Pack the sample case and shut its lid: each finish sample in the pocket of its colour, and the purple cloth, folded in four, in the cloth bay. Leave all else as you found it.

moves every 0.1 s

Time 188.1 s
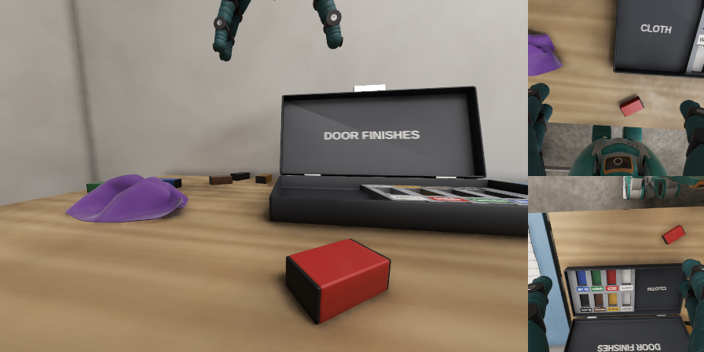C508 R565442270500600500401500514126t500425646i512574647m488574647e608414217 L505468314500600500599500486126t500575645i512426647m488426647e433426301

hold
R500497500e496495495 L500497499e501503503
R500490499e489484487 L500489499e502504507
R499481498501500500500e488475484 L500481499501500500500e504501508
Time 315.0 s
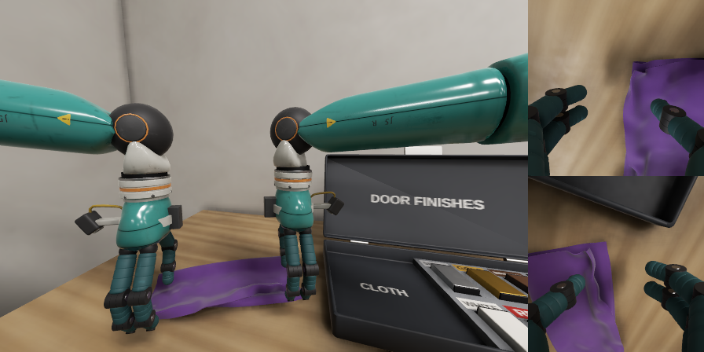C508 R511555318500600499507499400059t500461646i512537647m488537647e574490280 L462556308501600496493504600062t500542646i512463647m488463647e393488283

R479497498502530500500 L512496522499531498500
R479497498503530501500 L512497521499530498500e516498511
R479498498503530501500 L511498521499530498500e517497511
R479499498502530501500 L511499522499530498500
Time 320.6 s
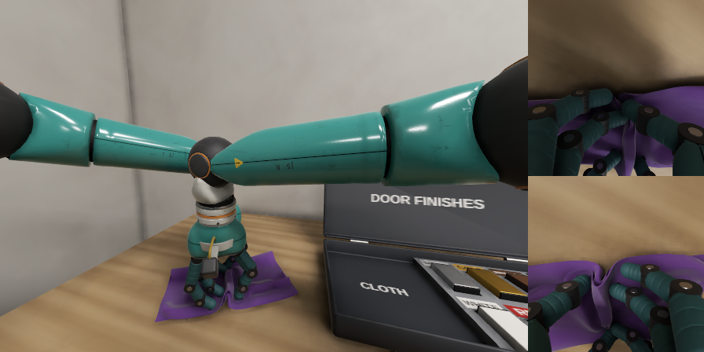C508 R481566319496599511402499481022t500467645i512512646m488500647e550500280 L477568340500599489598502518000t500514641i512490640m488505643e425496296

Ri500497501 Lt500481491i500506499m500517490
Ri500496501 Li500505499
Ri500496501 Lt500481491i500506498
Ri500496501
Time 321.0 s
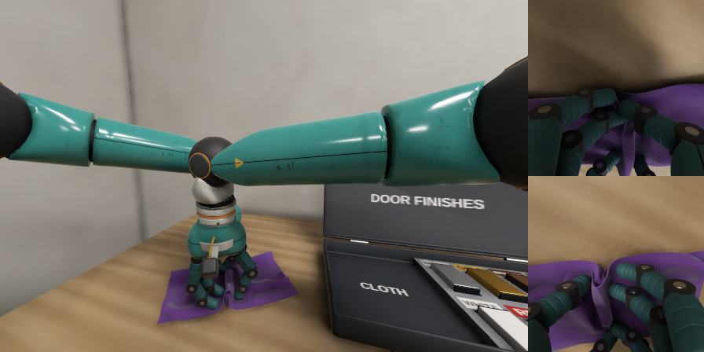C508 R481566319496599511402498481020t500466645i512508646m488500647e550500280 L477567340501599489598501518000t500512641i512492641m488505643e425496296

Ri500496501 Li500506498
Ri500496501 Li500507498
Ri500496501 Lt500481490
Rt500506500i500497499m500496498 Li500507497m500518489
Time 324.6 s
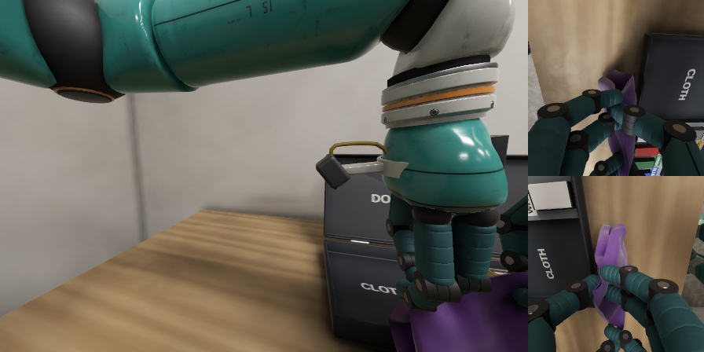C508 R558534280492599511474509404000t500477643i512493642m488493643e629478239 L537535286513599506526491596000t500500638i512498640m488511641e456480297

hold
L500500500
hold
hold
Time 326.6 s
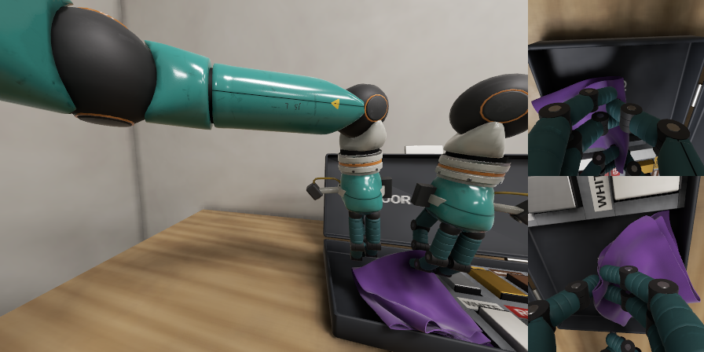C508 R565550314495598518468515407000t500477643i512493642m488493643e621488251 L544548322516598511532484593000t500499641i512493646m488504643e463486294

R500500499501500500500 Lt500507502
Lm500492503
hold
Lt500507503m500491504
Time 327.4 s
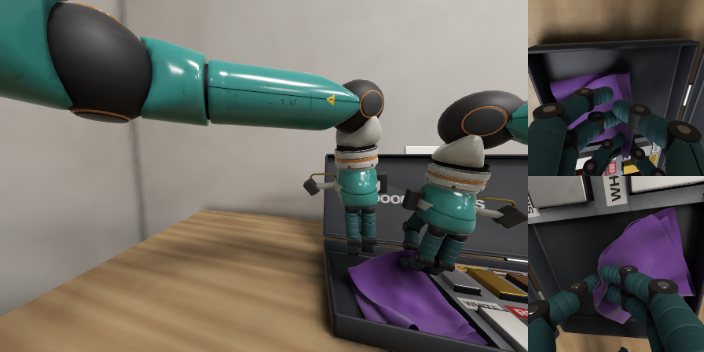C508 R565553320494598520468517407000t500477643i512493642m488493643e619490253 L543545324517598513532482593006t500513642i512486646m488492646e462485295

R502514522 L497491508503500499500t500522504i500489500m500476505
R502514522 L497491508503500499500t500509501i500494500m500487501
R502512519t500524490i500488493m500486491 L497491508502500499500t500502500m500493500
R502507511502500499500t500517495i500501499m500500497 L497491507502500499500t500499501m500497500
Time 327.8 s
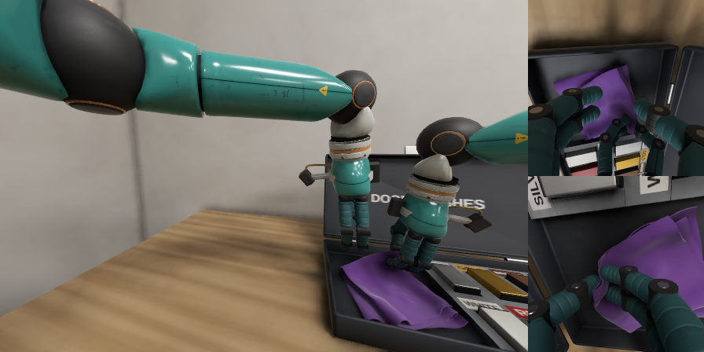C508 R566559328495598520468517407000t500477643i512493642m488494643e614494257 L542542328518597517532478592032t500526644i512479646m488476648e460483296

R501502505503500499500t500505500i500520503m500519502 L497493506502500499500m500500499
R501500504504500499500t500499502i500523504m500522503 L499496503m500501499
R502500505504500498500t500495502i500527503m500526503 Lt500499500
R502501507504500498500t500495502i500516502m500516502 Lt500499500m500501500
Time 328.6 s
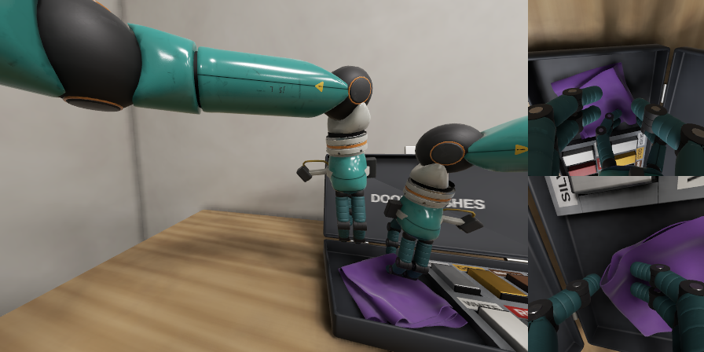C508 R567559334499595531469529410028t500477646i512522646m488522647e614495257 L542540329519596519532476592029t500524645i512478646m488477647e459482296

R500484500503500499500
R499472495
R497463489
R494459481
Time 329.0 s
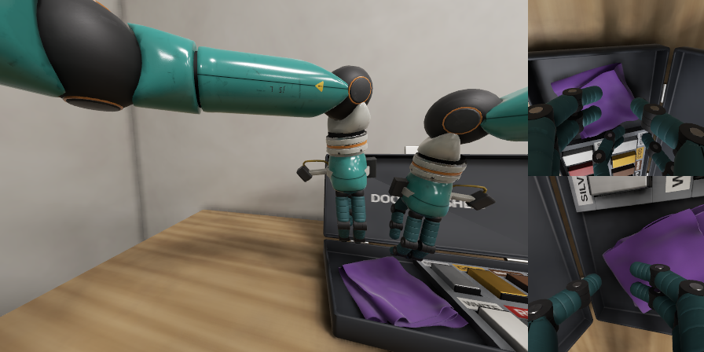C508 R567546331499594533469532410028t500477646i512522646m488522647e617490256 L542540329519596519532476592028t500524646i512478646m488478647e459482296

R493466479
R496482487
R499495496
hold
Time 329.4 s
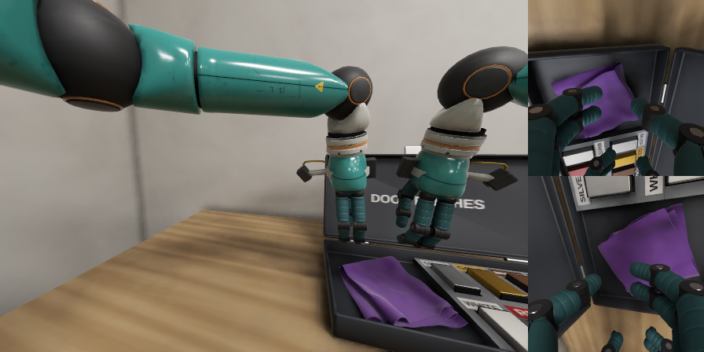C508 R565539326499594533469531410028t500477646i512522646m488522647e619485254 L542540329519596519532476592028t500524646i512478646m488478647e459482296

hold
hold
hold
R499499500 L499499500
hold
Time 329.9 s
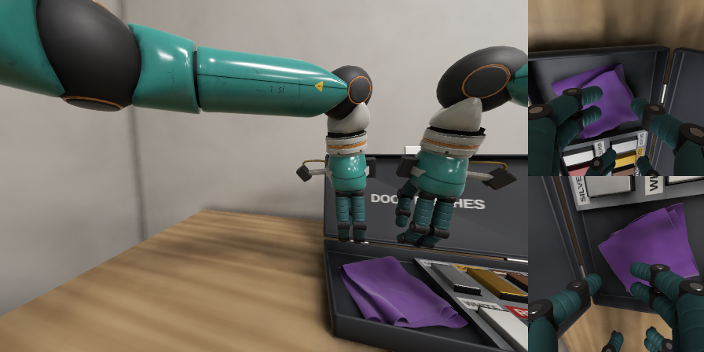C508 R565539326499594533469531410028t500477646i512522646m488522647e619485254 L541540329519596519532476592028t500524646i512478646m488478647e459482296

hold
hold
R507480505502499500500t500493500i500507500m500507500 L491499485t500506500i500493500m500494500
R514460511504498501500t500486500i500514500m500514500 L481497470t500514500i500485500m500486500
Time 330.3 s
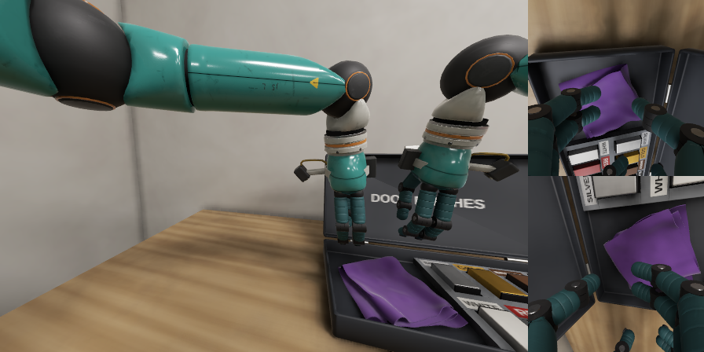C508 R567533328499594535470533411035t500473646i512525647m488525647e619484253 L539539324519596519532476592035t500527646i512475647m488475647e456482296

R517451513506498501500e506475492 L476496464t500522500i500478500m500478500
R517453512506498500500 L476498463i500482500
R518453513506498500500 L477498463
R520456515505498501500 L477498464
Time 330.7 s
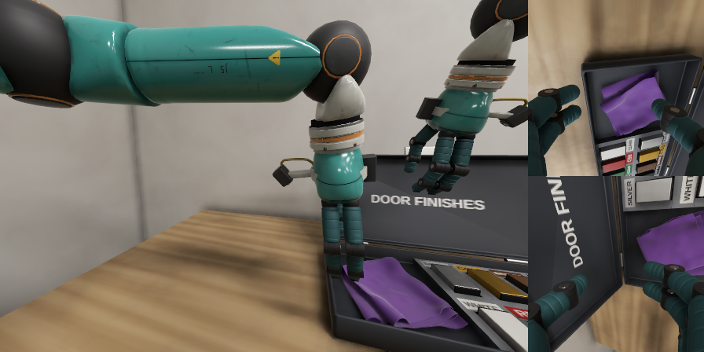C508 R574513333497590543472540413055t500463646i512536646m488536647e621475250 L529538309519596520532475591073t500546646i512455647m488456647e444481298

R524459520506497501500 L477497464
R528464524506497500500 L476496463
R531475529507498500500 L477496464
R534483533507498500500 L479497467
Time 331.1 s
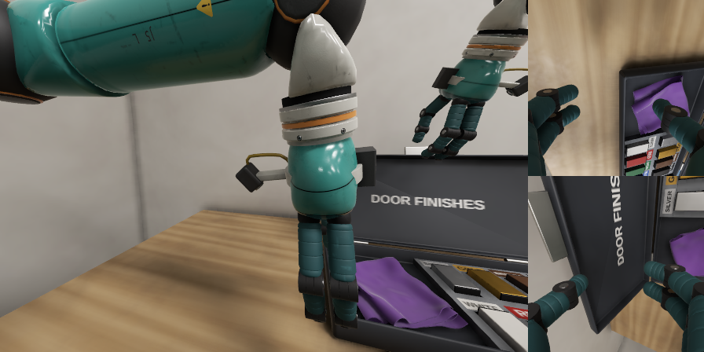C508 R587500345494586551475548416056t500463646i512536646m488536647e621471250 L519536293519596520532475592074t500546646i512455647m488455647e435480298

R536492535507498500500 L487498480
R536499536507498500500 L495499493
R531509530505498499500
R525517522504499499500
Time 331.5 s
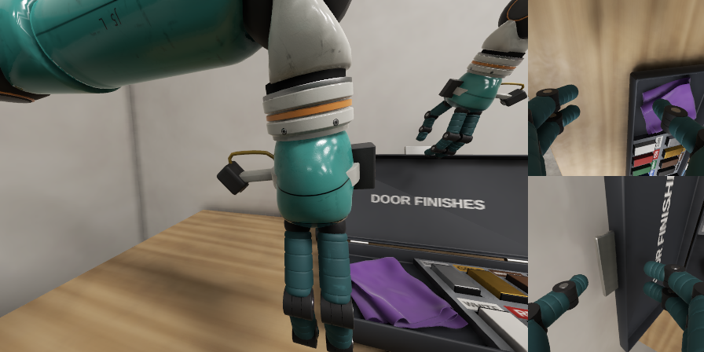C508 R601500359493582557478554419056t500463646i512536646m488536647e618472254 L516536290519596519532476592074t500546646i512455647m488455647e433479298

R513524509503500500500
R502526496502500500500
R496514482
R493498472
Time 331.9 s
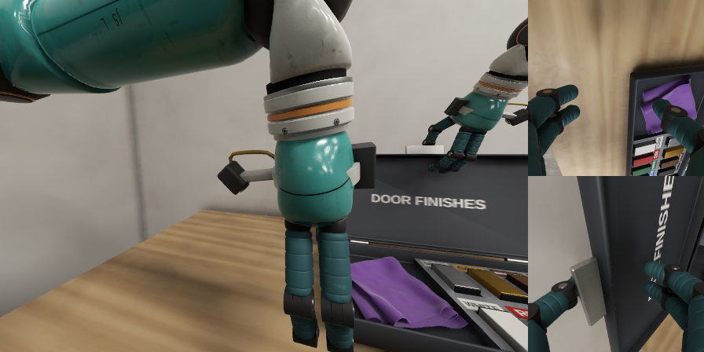C508 R602508355493581559478556420057t500461646i512536646m488536647e621477251 L516536290519596519532476592074t500546646i512455647m488455647e433480298

R490490465
R489492462t500502500
R489494461
R489496461t500503500
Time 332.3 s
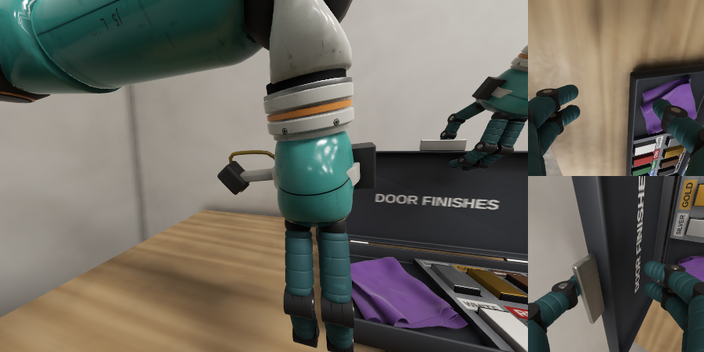C508 R597504339493580559478556420057t500462646i512536646m488536647e629474239 L516536290519596519532476592074t500546646i512455647m488455647e433479298

R489499461
R489503461
R489506461
R489508462t500501499e508485468
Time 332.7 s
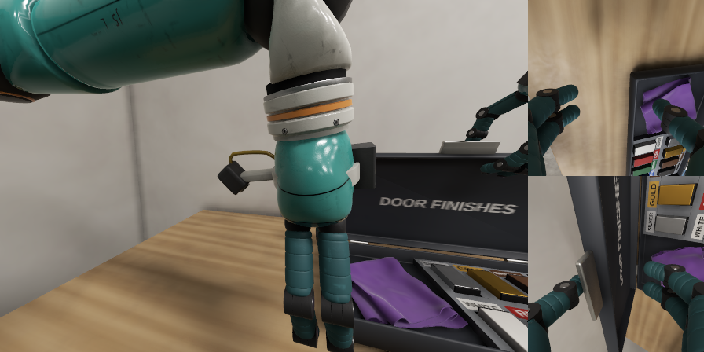C508 R593506322493580559478556420055t500463646i512536646m488536647e634470225 L516536290519596519532476592074t500546646i512455647m488455647e433480298

R490509462e505484470
R490512463 L500500500
R491521465
R491531468500500500500t500499500
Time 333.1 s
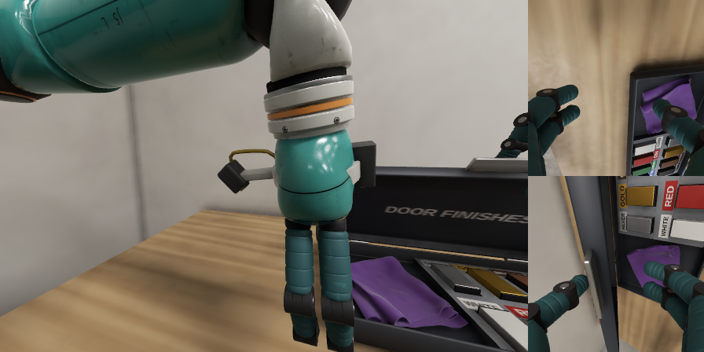C508 R589513307493580559478556420055t500464645i512536646m488536647e636464212 L516536290519596519532476592074t500546646i512455647m488455647e433479298

R492538471
R493541474499500500500
R494545478496500501500
R496546482493500502500
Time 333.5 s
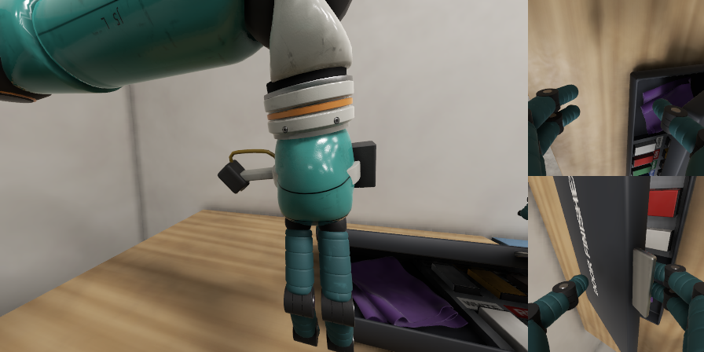C508 R585531296492582556477553418057t500463645i512536646m488538647e637465207 L516536290519596519532476592074t500546646i512455647m488455647e433479298

R497546487494500501500m500498500
R497543490m500497500
R498537493
R499532495m500496499
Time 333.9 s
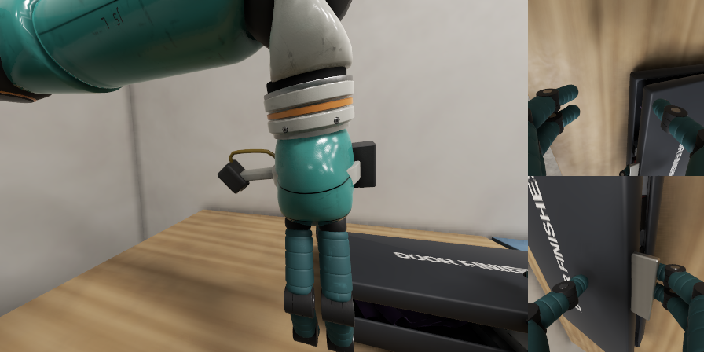C508 R584549291491584553477550416057t500463645i512536646m488538647e638473209 L516536290519596519532476592074t500546646i512455647m488455647e433479298

R500524498
R500517498m500495499
R497507490500500500500m500495500
R495497481499500500500t500495500i500505500m500500501
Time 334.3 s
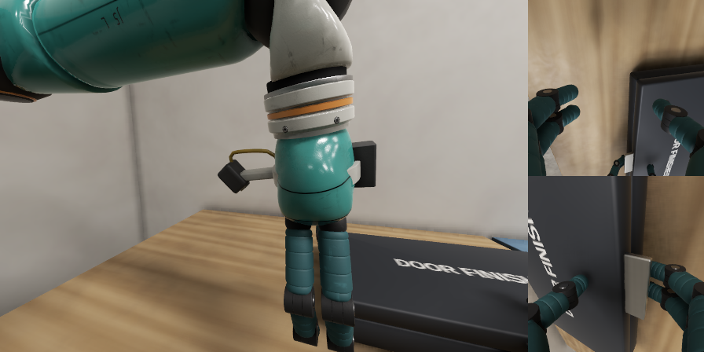C508 R583554288491584553477550417055t500463645i512536646m488534646e638477210 L516536290519596519532476592074t500546646i512455647m488455647e433479298

R497480480495500501500t500490500i500509500m500509500
R501464485490501501500m500510500
R509457487488501501500m500508500
R517457485488500501500
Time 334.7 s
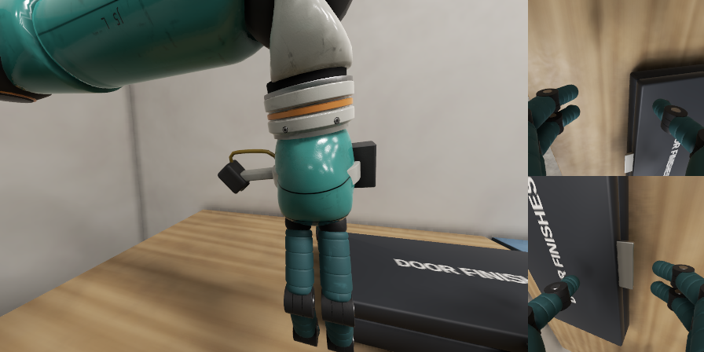C508 R586540281491591541476538411073t500454645i512544646m488544647e637465204 L516536290519596519532476592074t500546646i512455647m488455647e433479298

R522458484488500502500
R521461485489501502500i500501500
R513476491493500501500
R505492497
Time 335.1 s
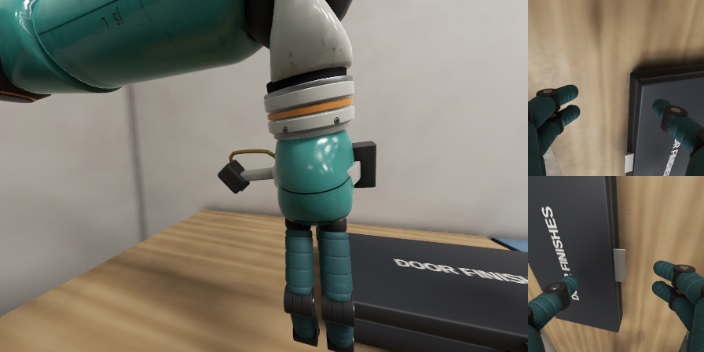C508 R593527276490595530475526407075t500454645i512545646m488545647e633453195 L516536290519596519532476592074t500546646i512455647m488455647e433479298

R501499501499500500500
hold
hold
hold
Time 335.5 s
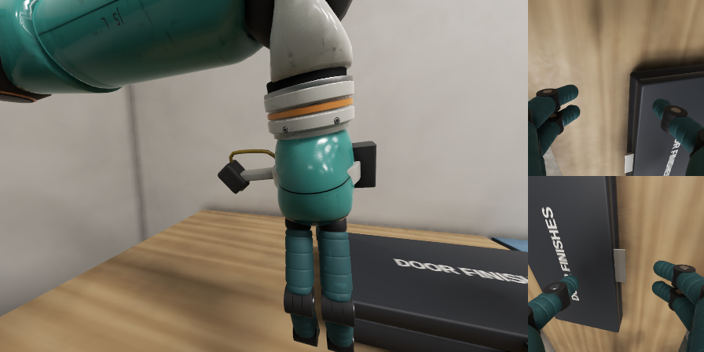C508 R593527276490595529475526407075t500454645i512545646m488545647e633453195 L516536290519596519532476592074t500546646i512455647m488455647e433479298

hold
hold
hold
hold
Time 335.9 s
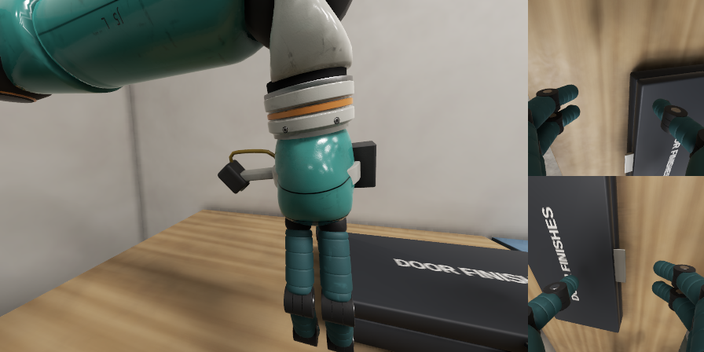C508 R593527276490595529475526407075t500454645i512545646m488545647e633453195 L516536290519596519532476592074t500546646i512455647m488455647e433479298

hold
hold
hold
hold
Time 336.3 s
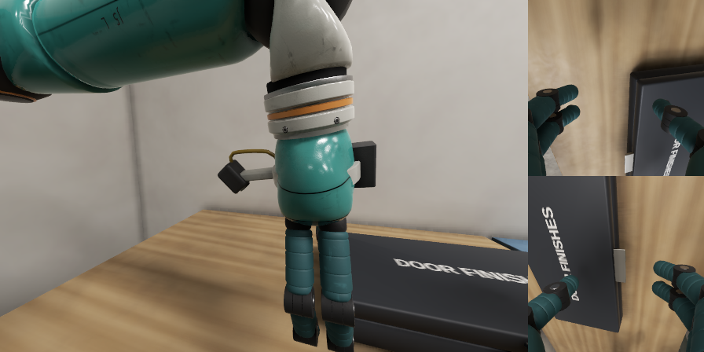C508 R593527276490595529475526407075t500454645i512545646m488545647e633453195 L516536290519596519532476592074t500546646i512455647m488455647e433479298

done
